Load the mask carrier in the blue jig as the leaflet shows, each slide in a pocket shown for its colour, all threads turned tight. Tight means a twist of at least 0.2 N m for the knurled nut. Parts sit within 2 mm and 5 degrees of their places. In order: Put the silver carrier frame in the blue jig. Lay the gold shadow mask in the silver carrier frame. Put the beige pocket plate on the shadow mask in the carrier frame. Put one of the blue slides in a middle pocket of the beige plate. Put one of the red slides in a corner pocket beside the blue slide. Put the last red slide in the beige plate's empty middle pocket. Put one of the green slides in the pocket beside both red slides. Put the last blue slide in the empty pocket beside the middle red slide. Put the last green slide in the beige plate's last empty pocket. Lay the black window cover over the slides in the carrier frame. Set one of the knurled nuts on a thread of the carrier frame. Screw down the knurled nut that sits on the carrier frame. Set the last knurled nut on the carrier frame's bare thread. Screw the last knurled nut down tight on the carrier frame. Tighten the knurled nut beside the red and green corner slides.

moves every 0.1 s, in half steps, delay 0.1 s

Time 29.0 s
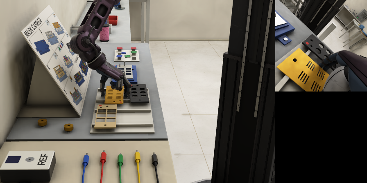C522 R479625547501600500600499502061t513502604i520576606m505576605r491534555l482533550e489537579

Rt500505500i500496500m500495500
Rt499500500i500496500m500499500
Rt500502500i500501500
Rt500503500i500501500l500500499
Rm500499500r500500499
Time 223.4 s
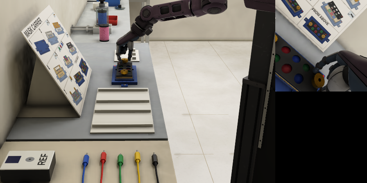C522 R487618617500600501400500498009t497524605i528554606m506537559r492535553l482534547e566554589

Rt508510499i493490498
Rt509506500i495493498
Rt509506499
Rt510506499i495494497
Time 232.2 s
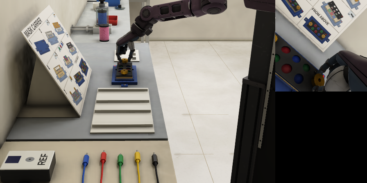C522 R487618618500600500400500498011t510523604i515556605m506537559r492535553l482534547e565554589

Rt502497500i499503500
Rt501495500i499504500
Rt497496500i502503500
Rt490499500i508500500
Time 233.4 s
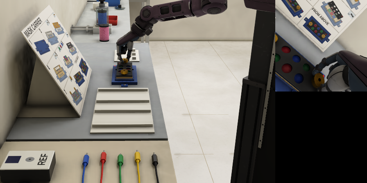C522 R487618618500600500400500498002t499529604i525550605m506537559r492535553l482534547e565554589

Rt510505499i495494497
Rt511506498i494494497
Rt511507498i494493497
Rt511508497i494492497
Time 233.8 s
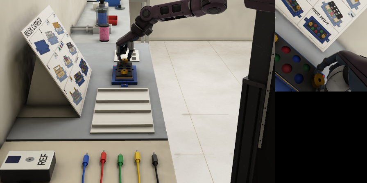C522 R487618618500600500400500498007t503526604i522553605m506537559r492535553l482534547e565554589

Rt510509497i494491497
Rt509510497
hold
Rt503498500i499502500
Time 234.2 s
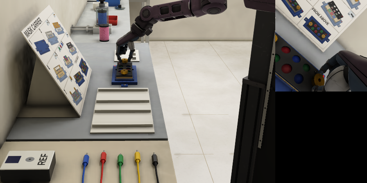C522 R487618618500600501400500498011t511523604i513556605m506537559r492535553l482534547e565554589

Rt501495500i499505500
Rt499495500i500504500
Rt493498500i506502500
Rt487502500i512497500
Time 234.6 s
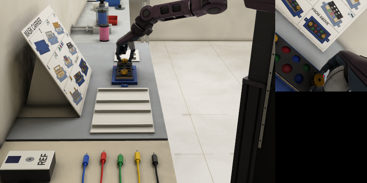C522 R487618618500600501400500498015t513520604i512559605m506537559r492535553l482534547e565554589

Rt485507500i514494500
Rt490508500i510492500
Rt498509499i503492499
Rt505511499i496490498
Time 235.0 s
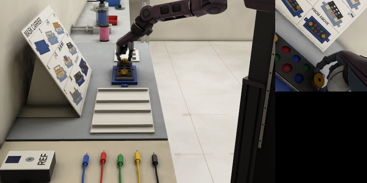C522 R487618618500600501400500498010t498523605i527555606m506537559r492535553l482534547e565554589

Rt508511499i493489497
Rt509506500i495493498
Rt509505500i495493498
Rt510505499i495494498
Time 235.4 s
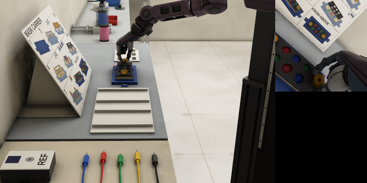C522 R487618617500600500400500498002t499529604i524550605m506537559r492535553l482534547e565554589

Rt510506498i494494497
Rt511507498i494493497
Rt511508498i494493497
Rt511509497i495492497
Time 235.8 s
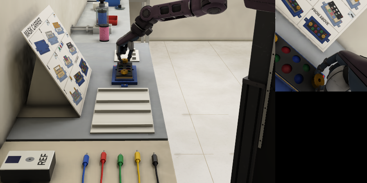C522 R487618617500600500400500498008t504525604i520554606m506537559r492535553l482534547e565554589

Rt510510497i496491497
Ri497490497
Rt503499500i497501500
Rt502496500i498504500
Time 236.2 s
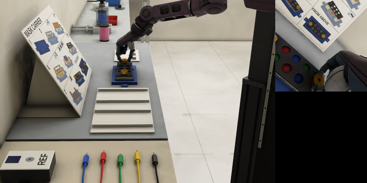C522 R487618618500600501400500498011t512523605i514556605m506537559r492535553l482534547e565554589

Rt501495500
Rt496497500i503502500
Rt489500500i510499500
Rt485505500i514495500
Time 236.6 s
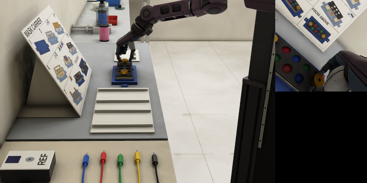C522 R487618618500600501400500498017t513519605i512560606m506537559r492535553l482534547e565554589

Rt486507499i513493499
Rt494509499i506492499
Rt503510499i499491498
Rt509511499i494489498
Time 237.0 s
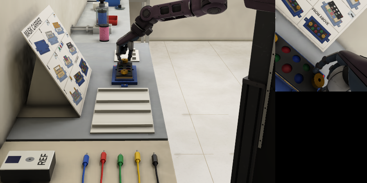C522 R487618618500600501400500498008t497525604i528553605m506537559r492535553l482534547e565554589

Rt510507500i494492498
hold
Rt510505500i495494498
Rt510506499i494494498
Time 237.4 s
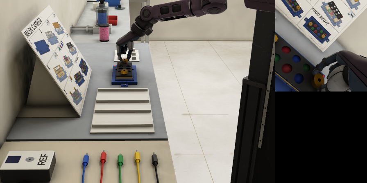C522 R487618618500600500400500498003t500528604i525550605m506537559r492535553l482534547e565554589

Rt511507498i494494497
Rt511507498i493493497
Rt511508497i494492497
Rt510509497i495491497
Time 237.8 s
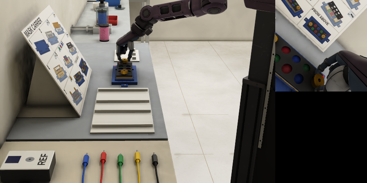C522 R487618618500600501400500498008t505525605i519554606m506537559r492535553l482534547e565554589

Rt509510497i497490497
Rt504500500i497500500
Rt502497500i498503500
Rt501495500i499504500
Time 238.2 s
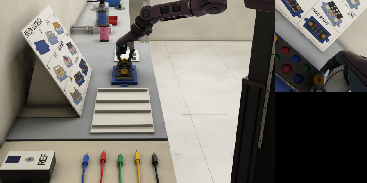C522 R487618618500600501400500498011t513523605i513556606m506537559r492535553l482534547e565554589

R501500496t498496499i501503499
Rt492499500i507501500
Rt486504500i513497500
Rt485507500i514493500
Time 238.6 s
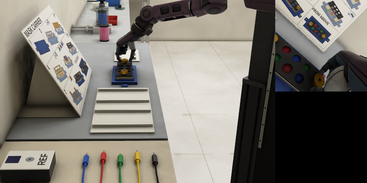C522 R487618617500600501400500498017t511519604i514560605m506537559r492535553l482534547e565554589

Rt491508500i509492500
Rt499509500i501491499
Rt507511499i495490498
Rt509511499i493489497
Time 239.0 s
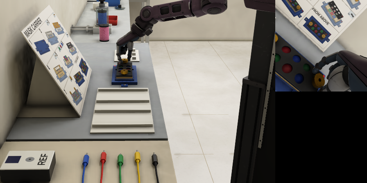C522 R487618617500600501400500498006t497526605i527552605m506537559r492535553l482534547e565554589

Rt509506499i495493498
Rt509506499i495494498
Rt510506499
Rt510507498i494494497
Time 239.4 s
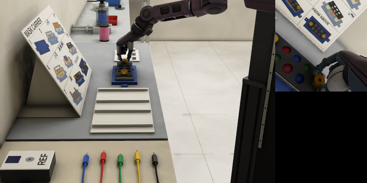C522 R487618617500600500400500498004t501527605i524550605m506537559r492535553l482534547e565554589

Rt511507498i494494497
Rt511508497i494493497
R500498498500500500500t510510497i495492497
Rt508511497i496491497
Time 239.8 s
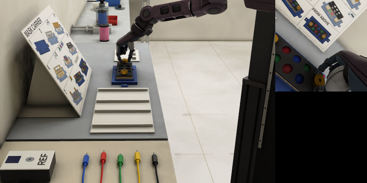C522 R487618617500600500400500498010t507524605i518555606m506537559r492535553l482534547e565554589

Rt506511497
Rt502498500i497502500
Rt500495499i498504500
Ri499504500
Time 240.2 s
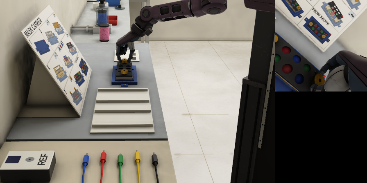C522 R487618617500600500400500498011t514523605i513556605m506537559r492535553l482534547e565554589

Rt494497500i504502500
Rt488501500i511498500
Rt484506500i514494500
Rt488508500i511492500
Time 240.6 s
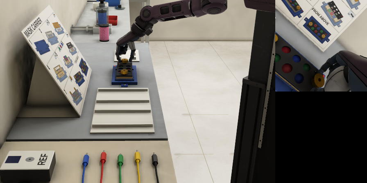C522 R487618618500600500400500498017t508519604i517560606m506537559r492535553l482534547e565554589

Rt496509500i504492499
Rt504511499i497491498
Rt509511499i494490497
Rt509507500
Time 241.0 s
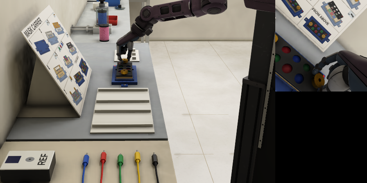C522 R487618617500600500400500498003t498528604i526551605m506537559r492535553l482534547e565554589

Rt509506500i495493498
Rt509506499
Rt510506498i494493497
Rt511506498i494493497
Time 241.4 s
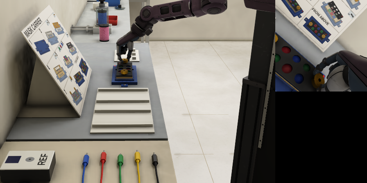C522 R487618617500600500400500498004t501528605i524552606m506537559r492535553l482534547e565554589

R500500498t511507498i493493497
Rt511508497i494492497
Rt510510497i495491497
Rt509510497
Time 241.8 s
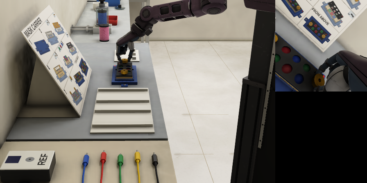C522 R487618617500600500400500498010t507524605i516556606m506537559r492535553l482534547e565554589

Rt505499500i498500500
Rt503497500i499503500
Rt501496500i499504500
Rt497497500i502503500
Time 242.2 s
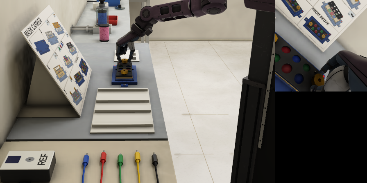C522 R487618618500600500400500498013t513522605i513557606m506537559r492535553l482534547e565554589

Rt490499500i508500500
Rt485504500i513496500
Rt485507500i513493500
Rt492508499i507492499
